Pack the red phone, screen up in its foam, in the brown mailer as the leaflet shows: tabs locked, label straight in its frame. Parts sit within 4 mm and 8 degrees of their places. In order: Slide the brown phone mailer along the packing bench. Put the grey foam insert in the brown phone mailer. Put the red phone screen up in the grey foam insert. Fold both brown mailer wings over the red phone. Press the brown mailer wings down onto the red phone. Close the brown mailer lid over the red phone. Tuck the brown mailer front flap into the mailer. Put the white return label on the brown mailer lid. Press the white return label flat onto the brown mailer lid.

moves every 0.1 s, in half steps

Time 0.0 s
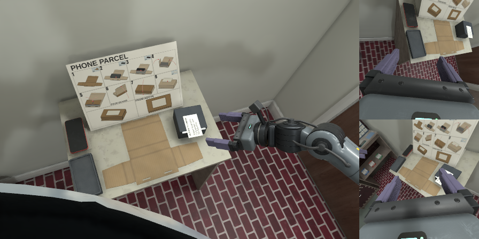C563 R542676327423555532546513588094e642623247 L417703275521571568596473499094e408649153

hold
B503497495
B512490482
B522481465
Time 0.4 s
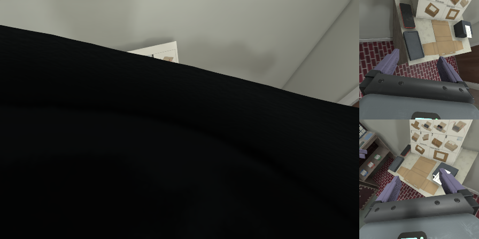C563 R548677330424555535549513586094e644623247 L422704282523571567596473495094e408649158

B531472450
B537466440
B541463435
B540463436
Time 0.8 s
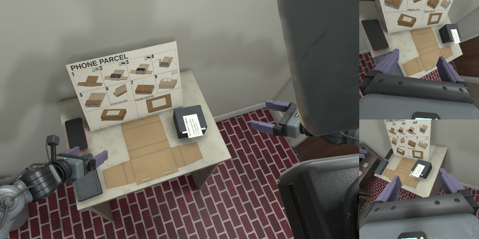C563 R584676343432555549564513575094e662623244 L451703320535570562594473477094e413649197

B536466442
B529473452
B520482467
B510491484
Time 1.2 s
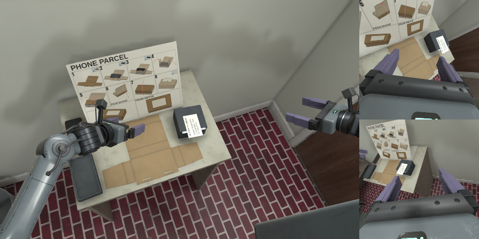C563 R610676348439555557573512567094e676623238 L475703341543570557590473466094e424649229

hold
hold
hold
hold
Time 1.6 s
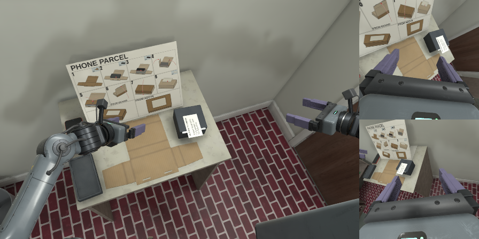C563 R610676347439555557574513566094e677623238 L475703341543571556590473466094e424649230

hold
hold
R479502495 L492498493499496502500
R455502489499500497500 L482498485499492504500
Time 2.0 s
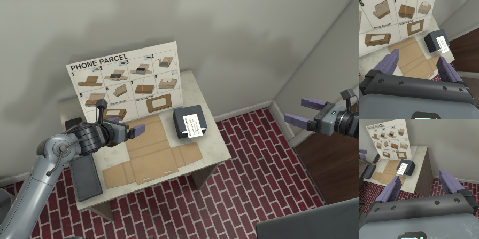C563 R607677347439556557574512566094e676624238 L475703341541571557591474468094e424648230

R430504481497498495500 L468498475496486505500
R415506478498498493500 L464496469496482505500
R407506475498498493500 L463496466497482508500
R405508475498498493500 L461496466497482508500
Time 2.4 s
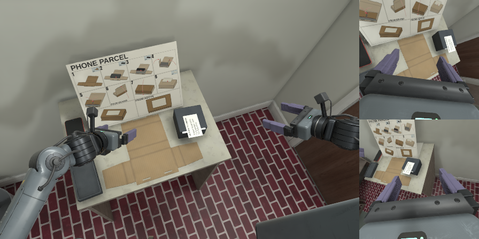C563 R589678342441559555573510567094e672630241 L467702334530574560595477480094e422645222

R405506476498498493500 L460494468496480507500
R405506475498498493500 L460496468496480507500
R407506475496498492500 L460496468497482508500e501488460
R405506475496498492500 L461496466497482508500
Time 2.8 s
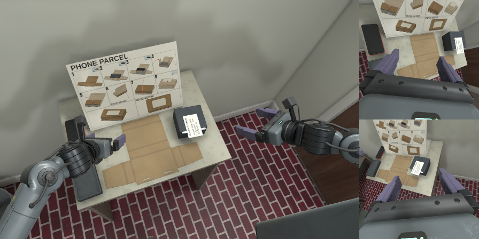C563 R568679337444564553573507568094e663641246 L458701326517577561598482495094e420642213

R405504475498498493500e437552523 L461494466496480507500
R405506475498498493500 L461496466495480509500
R405506475497498495500 L461496466495482509500
R406506477497498495500 L461496466497482508500
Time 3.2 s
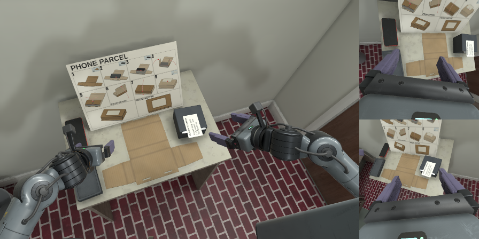C563 R547681331446567551572505569094e648651252 L449700319503580560599488510094e420638205

R407506475498498493500 L461494466497480508500
R407506475496500492500 L461496464496480507500
R407506475496500492500e421530522 L461494466496482507500
R405504475498498493500e423524521 L459496465497482508500
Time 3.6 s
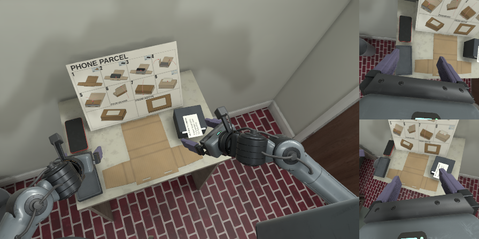C563 R526682326450571549572502570094e632659257 L440699311491581557597494524094e421635197

R408506473498498493500e428514526 L461496464497480508500
R411506476498498493500e434506535 L463496465496480507500
R426504482e446502530 L468494475496486505500
R448502487499498497500e461500521 L477496482498490506500
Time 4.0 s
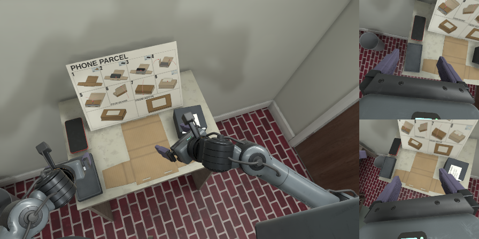C563 R508683321452574548571500570094e617661264 L432698304480582554593499536094e423632191

R475502492 L489500488499494504500
hold
hold
hold
hold
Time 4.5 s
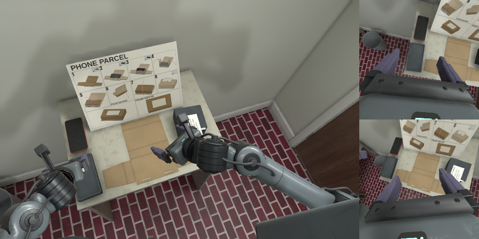C563 R506683320453574547571500571094e615660265 L432698303478582553592500538094e423631190

R500506500e498508499 L500506500e504510499
R500518500e498518499 L500518500e504522499
R500532500e498532499 L500532500e502532501
R500542500e501538503 L500542500e500540500
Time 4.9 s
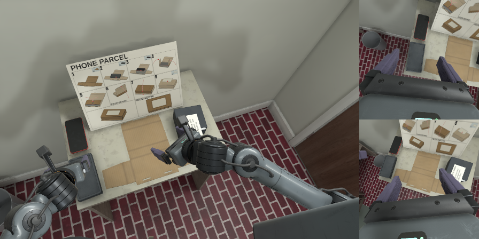C563 R506687320453574547571500571094e615664265 L432702303478582553593500538094e424636190

R500550500e504540506 L500550500e500544500
R500552500e504540506 L502552501e502544501
R500546500e501540503 L502546501e500542500
R500540500e498542499 L500540500e500540500
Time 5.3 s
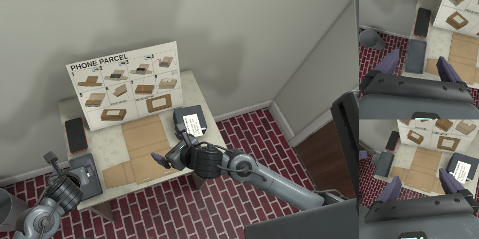C563 R506698320452574547571500571094e616673266 L432713304478582553593500538094e424645190

R500540500e498542499 L500538500e500540500
R501540498e498542499 L500540500e500540500
R500540500e498542499 L500542500e500542500
R500542500e500540500 L500542500e500542500
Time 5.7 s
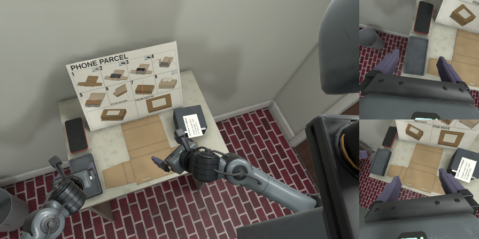C563 R506706320452574547571500571094e615682266 L432721304478582553593500538094e424655190

R500542500e500540500 L500540500e500540500
R500540500e500540500 L500540500e500540500
R500540500e498540499 L500540500e500540500
R500540500e498540499 L500538500e500540500
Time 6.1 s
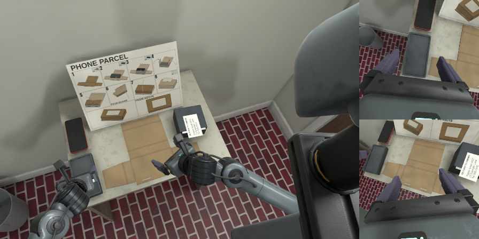C563 R506716320452574547571500571094e616691266 L432731304478582553593500538094e424663190

R500536500e496542499 L500536500e500540500
R500526500e491544495 L500528500e498538499
R500514500e493530496 L500516500e498524499
Re498510499
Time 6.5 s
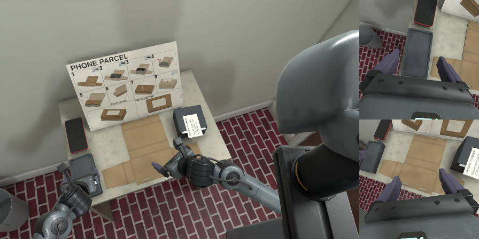C563 R506722320453574547571500571094e614700265 L432737304478582553593500538094e424671190

L500500500
hold
hold
hold
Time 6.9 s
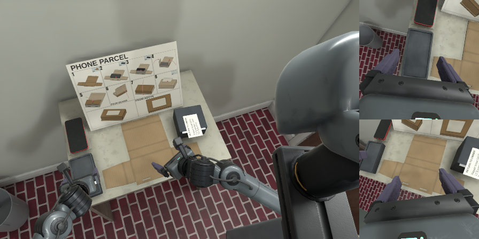C563 R506722320452574547571500571094e615700265 L432737303478582553593500538094e424671190

R495512503499500497460 L498510506
R489526507499500497460 L494520511
R485540512497502497460 L490530518
R483550513495502496500 L490536522
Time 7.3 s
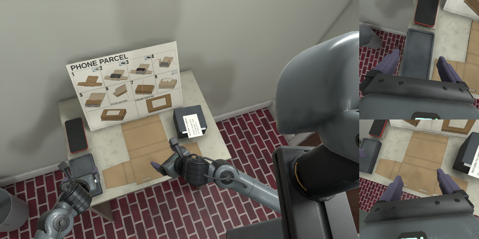C563 R504728322454576546571500570084e613699268 L431741306478582553592500538094e423673192

R479554512495500496466 L491532520501498498500
R481556513495500496500e477498507 L493524515
R481556513496500494500e473498506 L497514508500500500500
R481556513497500495500e472498509
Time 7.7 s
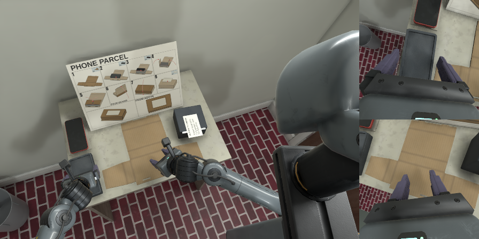C563 R500740325457579543571500570050e607698270 L429747309478582553592500539094e424675196

R478554514497500497500
R482552515495500496500
R484544509497500497500
R489536507499500497500
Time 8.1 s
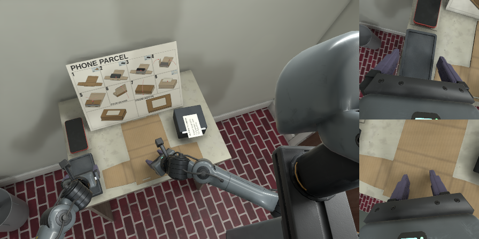C563 R495752328460582541571500570050e601698272 L429747309478582553592500539094e424676196

R497526503
R499518502
R500512500
R500508500
hold
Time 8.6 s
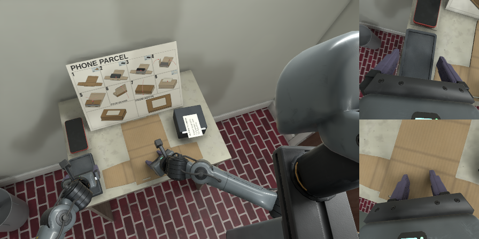C563 R495755328460582541571500570050e600697273 L429747309478582553592500538094e424676196

hold
hold
hold
L499500497
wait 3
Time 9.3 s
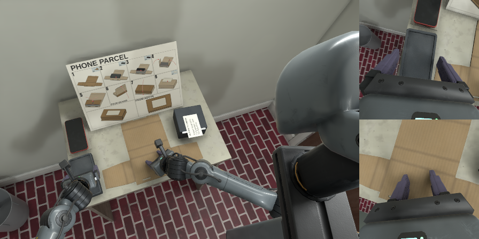C563 R495755328460582541571500570050e600697273 L429747309478582553592500539094e424675195

R505508485498500499500 L499508502
R508508471 L498516506
R511508461 L499522502
R513508462499498497500 L501526498
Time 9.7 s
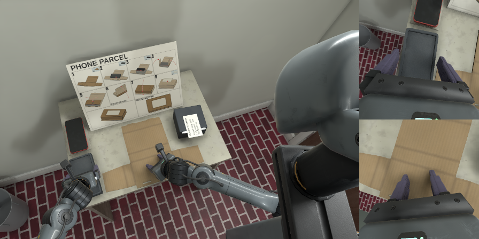C563 R496755323460582541571500570050e602698271 L429750310478582553592500538094e424676197

R511508474 L501526498
R506504487 L500522500500500500486
R504486495e501504490 L500514500
R501468496
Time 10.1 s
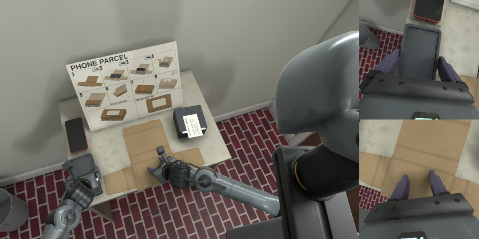C563 R497753321460582540571500571050e604699270 L429754310478582553592500538089e424678198

R500472500500500500500
R499490502
hold
hold
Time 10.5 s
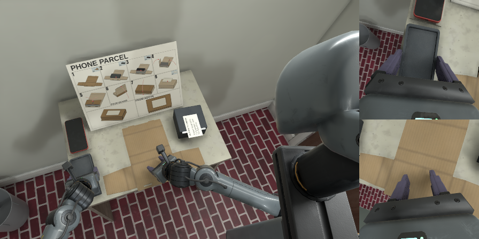C563 R497751321460582540571500571050e604699269 L429754310478582553592500538081e424678198

hold
hold
R519488500500498500460 L503488499e504500495
R540472499500494500460 L508474501500502500500e503496492
R563458496500492500460 L526468504500514500500e491490497
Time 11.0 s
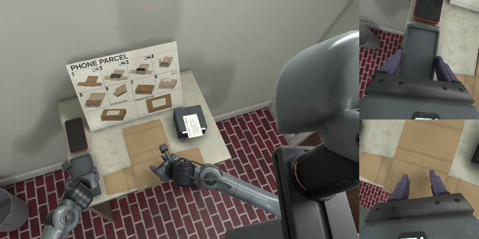C563 R501748321459582540569500572050e608699268 L430751310478582553593500538080e425677197

R578448494500490500500 L546468509500528500500
R584442494500490500500 L570478513500546500500
R584442494500490500460 L592492514500562500500
R586442495498488499472e517510457 L602500515500570500500e470488540
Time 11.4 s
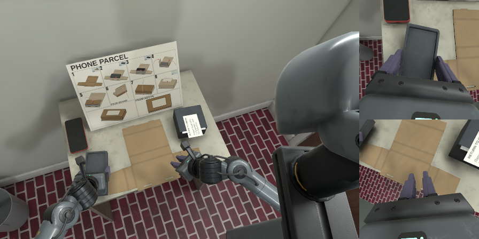C563 R519735319456582537563500577014e619701260 L445747312497582557600500505080e419673200

R583444496498488499500e505506472 L607502515500572500500e477498551
R568456498498492499500 L609504513501570498500
R549470499498494499500e520490517 L610504512501570498500
R525484500e516490520 L608504511500572500500
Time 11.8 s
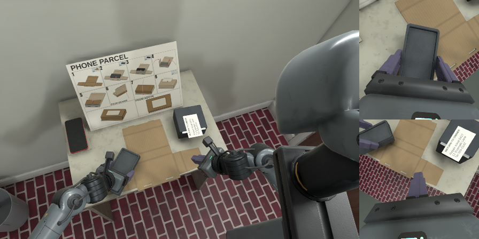C563 R534725319453582534558500581000e623701257 L468747315527582551588500453080e414674213

L608504511500572500500
L607502508498572499500
L601502506498570499500e531540597
L584502507501558498500
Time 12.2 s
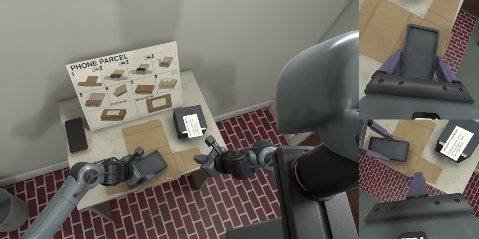C563 R535724319453582533558500582000e623700258 L491748316548582530552501415080e418682233

L562500504501542498500
L530500499498522499500
L508500501
hold
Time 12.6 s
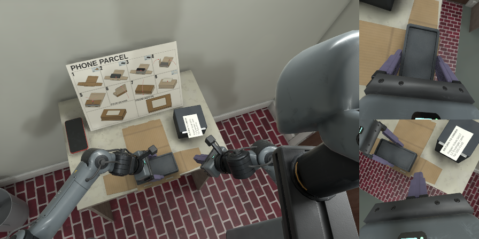C563 R535724319453582533558500582000e623700259 L500748317554582520534500406080e421685242

hold
hold
hold
L499514502500502500500
L499526502502504501500
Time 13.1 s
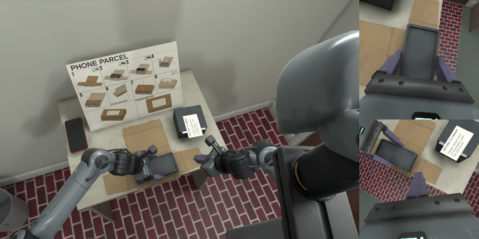C563 R535724319453582533558500582000e623700259 L499750317554582519534500406080e422685242

L500522500
L498512499
L500506500
R500500500 L500506500500500500513
